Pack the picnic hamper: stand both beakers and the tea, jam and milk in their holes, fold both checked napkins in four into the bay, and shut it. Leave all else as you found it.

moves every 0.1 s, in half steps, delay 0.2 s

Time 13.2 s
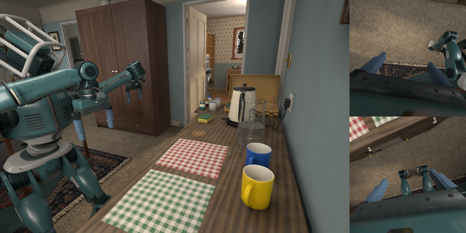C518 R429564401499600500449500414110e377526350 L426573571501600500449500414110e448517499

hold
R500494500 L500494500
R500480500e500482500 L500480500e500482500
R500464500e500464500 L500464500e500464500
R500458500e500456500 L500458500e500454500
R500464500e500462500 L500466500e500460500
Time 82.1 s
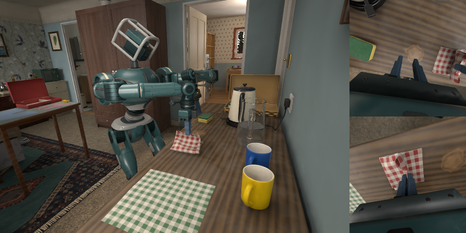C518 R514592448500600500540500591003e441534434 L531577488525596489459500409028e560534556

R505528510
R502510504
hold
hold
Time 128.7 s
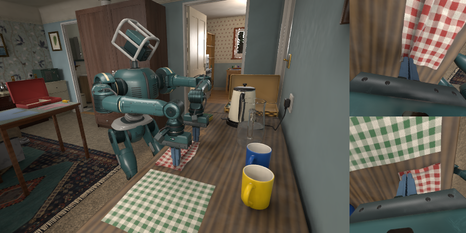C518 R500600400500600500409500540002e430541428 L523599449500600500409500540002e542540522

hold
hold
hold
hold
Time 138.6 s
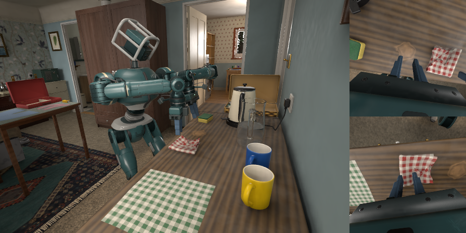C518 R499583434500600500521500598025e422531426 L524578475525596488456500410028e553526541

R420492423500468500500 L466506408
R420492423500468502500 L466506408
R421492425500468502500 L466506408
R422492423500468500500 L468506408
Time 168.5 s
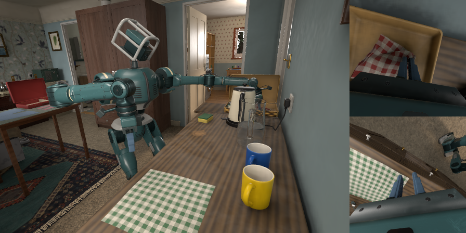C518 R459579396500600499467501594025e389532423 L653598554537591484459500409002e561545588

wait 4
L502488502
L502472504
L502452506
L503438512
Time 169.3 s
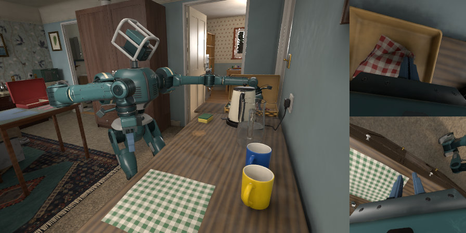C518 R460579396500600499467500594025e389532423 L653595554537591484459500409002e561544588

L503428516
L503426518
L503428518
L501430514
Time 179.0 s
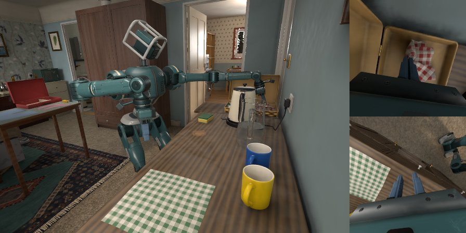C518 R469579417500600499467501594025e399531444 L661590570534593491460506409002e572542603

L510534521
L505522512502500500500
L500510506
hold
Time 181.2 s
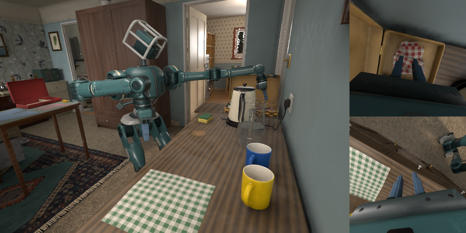C518 R469579417500600499467501595025e399531444 L660577564528595489460501409024e572534590

hold
L500502500
hold
hold
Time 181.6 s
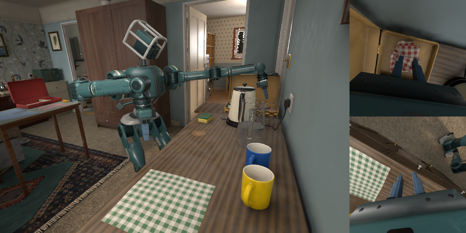C518 R469579417500600499467501594025e399531444 L659576563528595489460501408024e572533589

L485516511500500504476
L469532522500500506500
L460540531503500508500
L458538527503500510500
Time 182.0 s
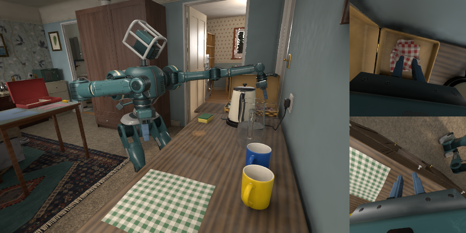C518 R469579417500600500467500595025e399531444 L656579565526596489460500408013e573537598

L458538525503500510500
L460536525503500508500
L475522518500500506500
L490508507
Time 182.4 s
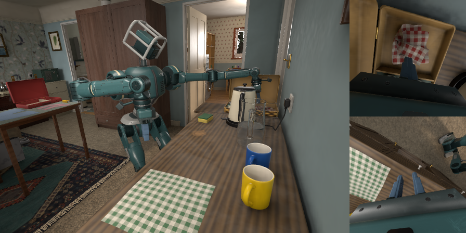C518 R469579417500600500467500594025e399531444 L648587571520598491460500408000e571542611

hold
hold
L507512481500500496522e503496490
L511522463500500494500
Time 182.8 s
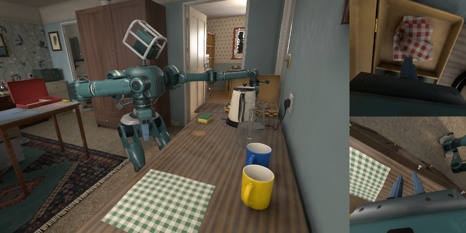C518 R469579417500600499467500595025e399531444 L647588572519598491460499408000e571542613

L511528457498500494500
L510528467498500494500
L507528481498500494500
L505526492500500494500
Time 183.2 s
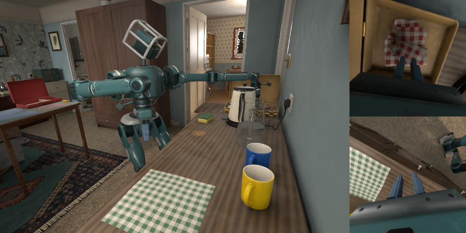C518 R469579417500600499467501594025e399531444 L649593564523597490460500408022e572543608

L514518493498500494500
L525510488498500494500
L533504484498500494500
L537500481497500492500
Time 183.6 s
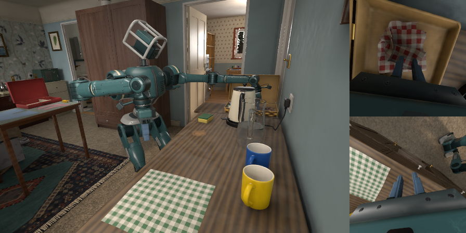C518 R469579417500600499467501594025e399531444 L652597562527596489460500408022e572545606

L539498481495500488500
L541498481495500486500
L541498481493500484500
L541496479493500480500
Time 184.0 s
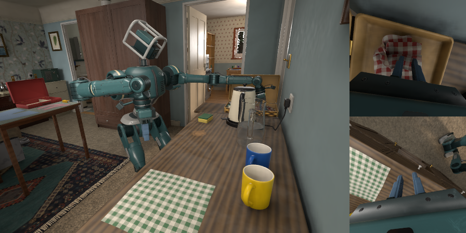C518 R469579417500600499467501594025e399531444 L660597558533593486460500408022e572545596

L539494481490500479500
L535486482490500479500
L517466491495500488500
L500444502500500500500
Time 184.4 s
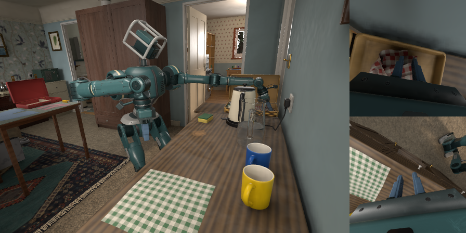C518 R469579417500600499467501594025e399531444 L668596554546587480460500408022e572546593

L481430513505500514500
L465430522510500521500
L456430527512500527500
L454434531512500527500
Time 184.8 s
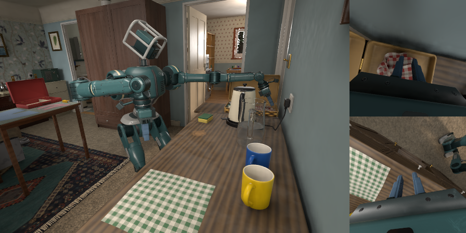C518 R469579417500600499467501595025e399531444 L665583556540590482460500408022e573540593

L467456518507500518500
L487484509
L498500502502500502500
hold
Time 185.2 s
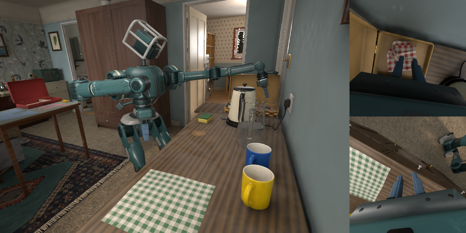C518 R469579417500600499467501594025e399531444 L658573560529595487460500408022e572534592

hold
L485534509502492506512
L467570520503482512500e502534554
L460588527503478516500
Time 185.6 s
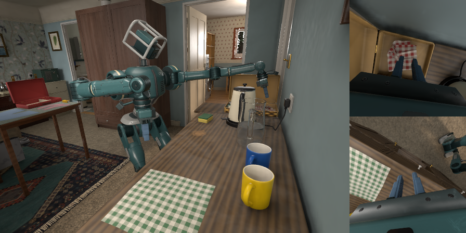C518 R469579417500600500467500594025e399531444 L657575561527596489461500408026e573535593

L462582525503480514500
L473566514503486510500
L489550509502492506500
L502534500
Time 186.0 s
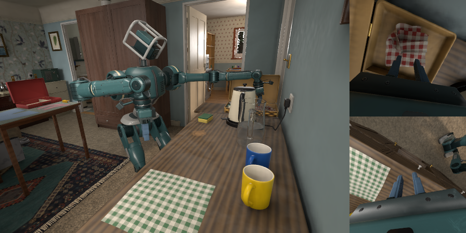C518 R469579417500600499467501594025e399531444 L650592566520598495475500403034e572542603

L512524495500500498500
L523514490497500492500
L533504490497500490500
L539498485497500488500
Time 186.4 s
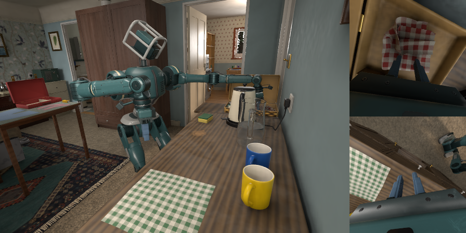C518 R469579417500600499467501594025e399531444 L652598565521598495476500403034e572544599

L539496483497500484500
L539498483495500480500
L541498485494500478500
L541498485494500476500
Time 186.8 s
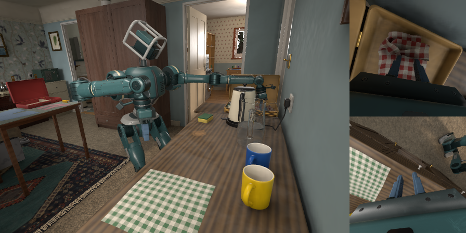C518 R469579417500600499467501594025e399531444 L660597562531595492476500403034e572544592

L537496485494500476500
L533490488494500478500
L527482490497500482500
L512462495
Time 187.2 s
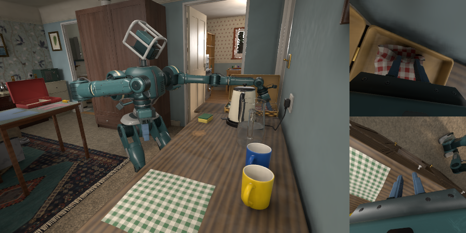C518 R469579417500600499467501594025e399531444 L668596559545588488476500403034e572546591

L494442502500500502500
L469432510503500516500
L445436514506500528500
L433438519508500533500
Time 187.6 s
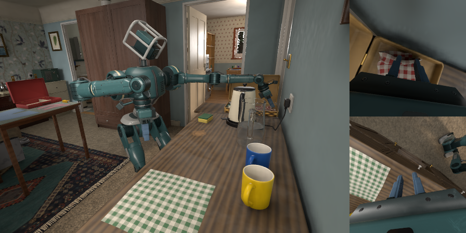C518 R469579417500600499467501594025e399531444 L667586559545589489476500403034e573542594

L433442521508500533500e498458506
L455462513506500524500
L480486505
hold
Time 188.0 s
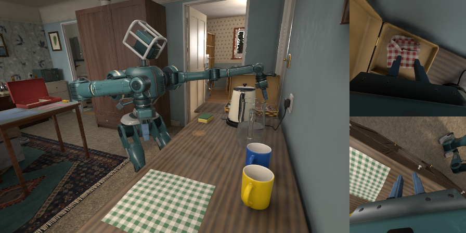C518 R469579417500600499467501594025e399531444 L655575563526596493476500403034e573534596

hold
hold
L502506500500500500503
L512536493500496496500
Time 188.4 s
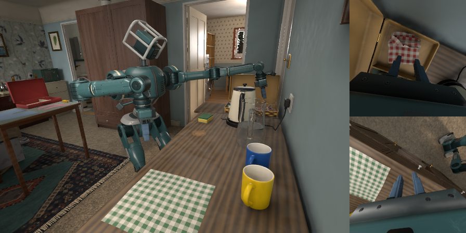C518 R469579417500600499467501594025e399531444 L654575563525597494476500403034e573534596

L519568485500492494500
L523584482500490494500
L521578485498490494500
L515558491498494494500
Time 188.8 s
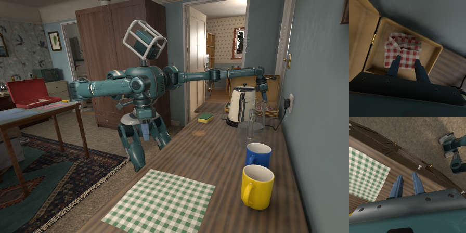C518 R469579417500600499467501594025e399531444 L658586560528596495481500402037e573539592

L510540497
L510528499500500494500
L516520495499500492500
L526510494499500486497
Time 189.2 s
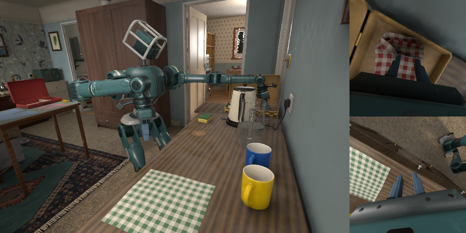C518 R469579417500600499467501594025e399531444 L660596559532595495483500401037e572543588

L531502490497500482500
L533498492497500480500
L533496490497500482500
L525484490497500484500
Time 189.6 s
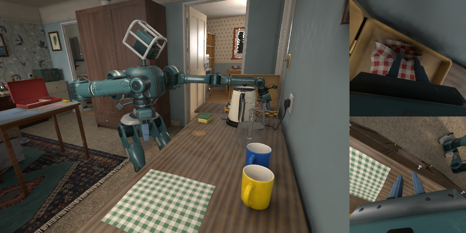C518 R469579417500600499467501594025e399531444 L666597557542590493483500401034e572545586

L518470493497500486500
L506456502499500492503
L492446505
L467440512501500512500
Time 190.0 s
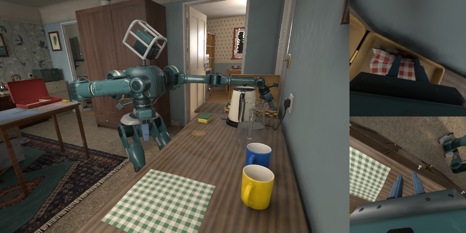C518 R469579417500600499467501594025e399531444 L670592556550586492483500401037e572544588

L445438522504500526500
L434436525504500534500e500458522
L436440525506500532500e501458514
L457460517504500522500
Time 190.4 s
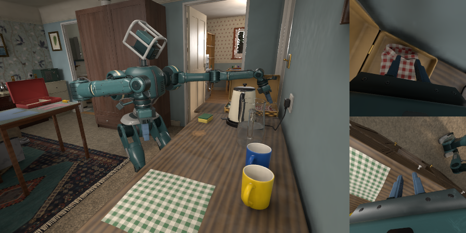C518 R469579417500600500467500594025e399531444 L660579560538592494483500401037e573537596

hold
hold
hold
L464498503500506504488
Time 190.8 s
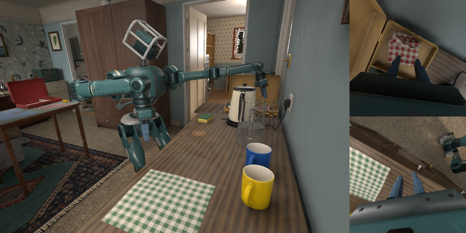C518 R469579417500600499467500594025e399531444 L655574562529596495483500401037e573534597

L430496505502510506500
L409496512503514508500
L396496509503516510500
L388496510503516512500
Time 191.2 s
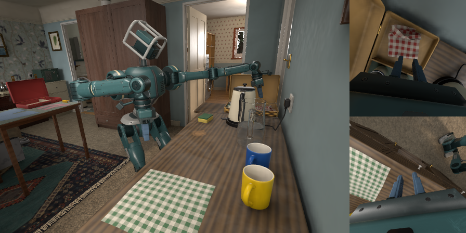C518 R469579417500600499467501594025e399531444 L644573563526597495477501403025e571536611

L386494510503516514500
L386496510503516514500
L386498508503518512500
L386502506503522512500
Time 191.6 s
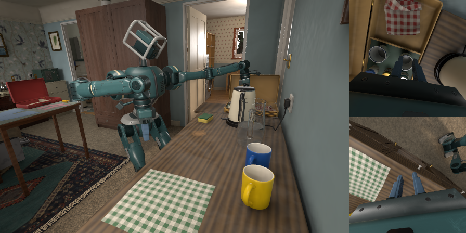C518 R469579417500600500467500595025e399531444 L621572565518598494466501406025e566537626

L386506504505528512500
L386510502507532512500
L386514500507534512500
L387516496507536512500
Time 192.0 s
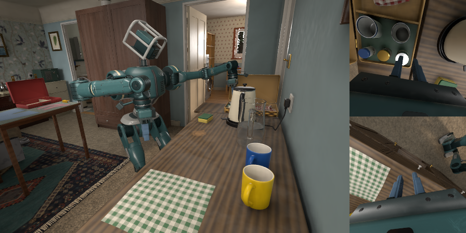C518 R469579417500600500467500594025e399531444 L597573566510599495449501414025e562538635

L393516489507536512500
L398514479507536510500
L405512467507536510500
Re502500500 L413510454505534508500e523496460
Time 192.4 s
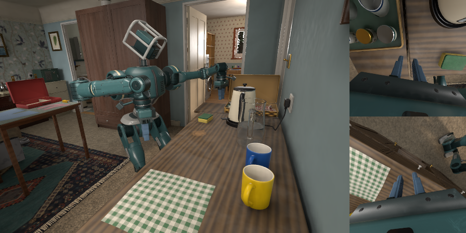C518 R469579417500600499467500594025e399531444 L575576564503600498429501430025e560538637

L422508441502532506500e530494446
L431506429500530502500
L438506416500530502500
R506502504500494500500 L444504410498528500500
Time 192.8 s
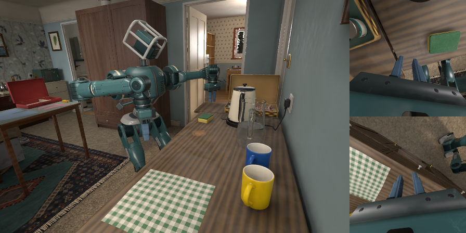C518 R469579417500600499467501594025e399531444 L558578553500600501415500448025e567537626

R519504511500480500500 L447504405498528500500
R529506518500468500500 L447504403500530500500e520494388
R533506520500462500500 L447504403500530502500
R533506520500462500500 L447502405498528500500
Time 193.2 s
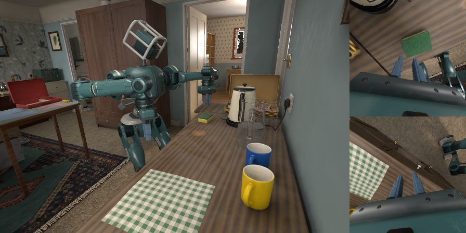C518 R473579419500600499456501590025e401531444 L547579533500600501406500467025e572537603

R533506520500462500500 L447504407498528500500
R533506520500462500500 L448504409500530500500
R531506520500462500500 L448504413500532500500
R531506520500464500500 L448504415498536500500
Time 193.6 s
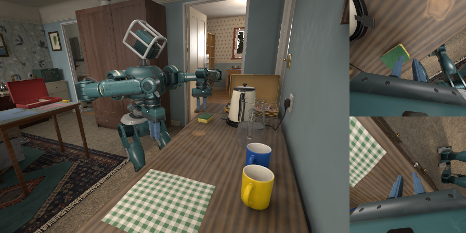C518 R480581423500600500433500574025e407532443 L535580514500600501401500488025e571537579

R533506520500464500500 L448504419498538500500e468496414
R533506520500464500500 L448504421498538500500e462492416
R533506520500464500500 L449502423498538500500
R525504516500470500500 L449502423498538500500
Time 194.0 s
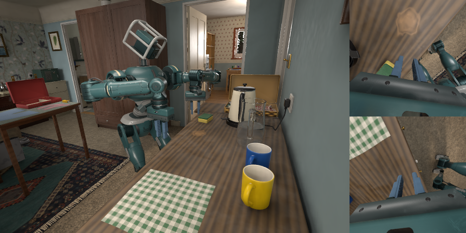C518 R486582427500600500416500554025e413532443 L524581497500600501401500514025e564536560

R513502509500484500500 L449504423500538500500
L458506439500532500500
R500500500 L478502469
L495500492498504500500
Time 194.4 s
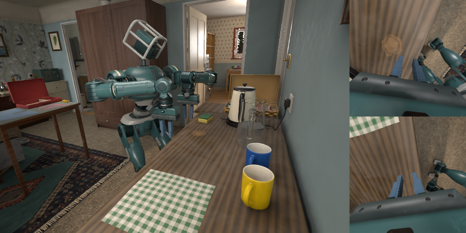C518 R490583429500600500409500541025e416532443 L514581482500600501408500540025e554536545

hold
hold
B500499500
B502497500
B503493500
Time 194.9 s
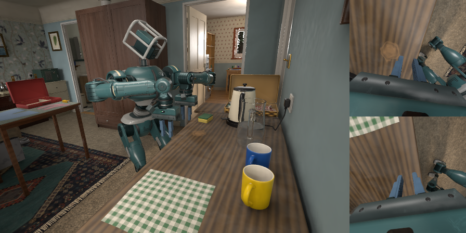C518 R490583430500600500409500542025e416532443 L513581481500600500409500542025e553536544

B505489500
B507485500
B509481500
B511478500
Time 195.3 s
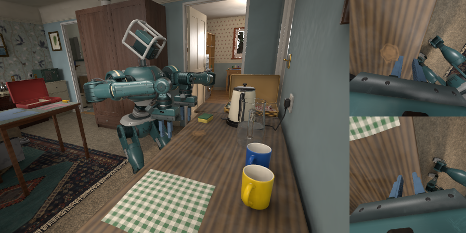C518 R488582426500600500409500542025e414532439 L512581478500600500409500541025e551536540

B512475500
B513472500
B514469500
B516466500
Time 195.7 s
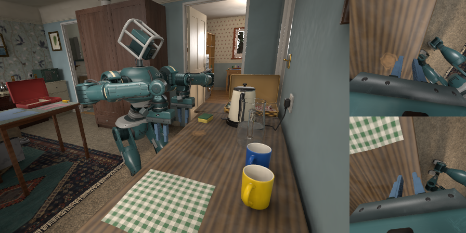C518 R484583417500600500409500542025e409532429 L508581468500600500409500541025e547536529

B517464500
B518463500
B518462500
B519460500
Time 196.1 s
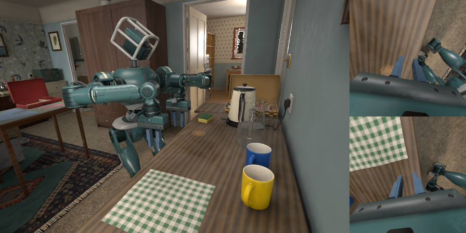C518 R478583402500600500409500542025e403532414 L501581453500600500409500541025e540536514

B519459500
B519460500
B518460500
B518461500
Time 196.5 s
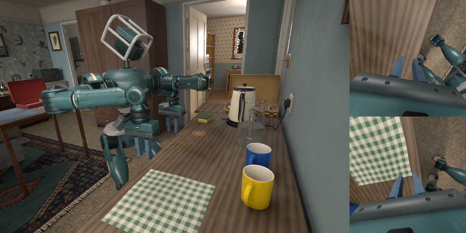C518 R470583385500600500409500542025e395532397 L494581436500600500409500541025e533536497

B518462500
B518463500
B517465500
B515467500
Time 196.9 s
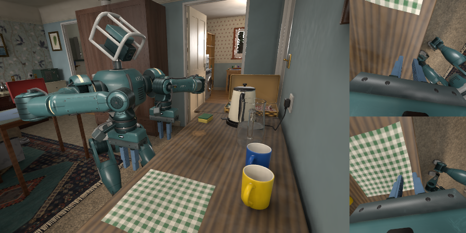C518 R464583371500600500409500542025e390532385 L487581422500600500409500541025e527536485

B514470500
B513473500
B511476500
B510479500
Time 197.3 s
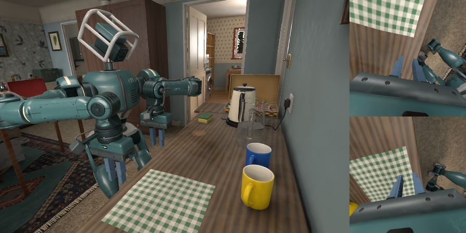C518 R457583355500600500409500542025e382532368 L480581407500600500409500541025e520536468

B508482500
B507486500
B504490500
B503495500
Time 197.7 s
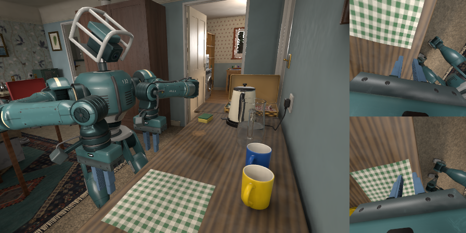C518 R453583347500600500409500542025e379532360 L477581398500600501409500541025e516536460

hold
hold
hold
hold
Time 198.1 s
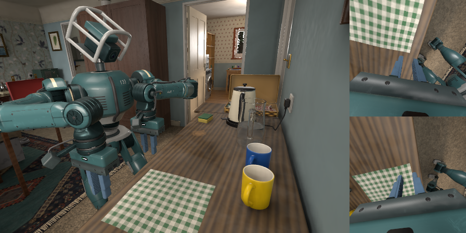C518 R452583345500600500409500542025e378532359 L476581396500600500409500541025e516536459

hold
R498540500 L498540498
R496580500500498500500 L496580496
R496596500 L496596496
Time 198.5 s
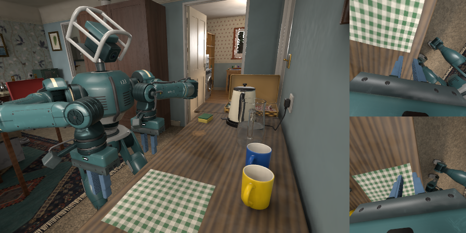C518 R452583345501600500409501542025e378533358 L476582396500600500409500541025e516538459

R500580500 L498580498
R500556500 L500554500
R500532500 L500532500
R500512500 L500512500498498500500
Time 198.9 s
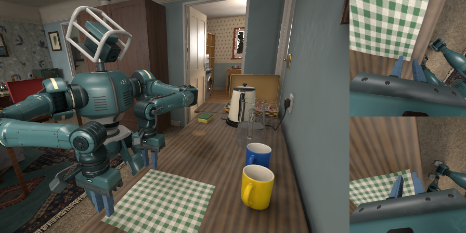C518 R452601345500600500409500541025e378541358 L475599395500600501409500541025e515547459

R500508500
hold
hold
R502506500502500502494 L502508500502500502494
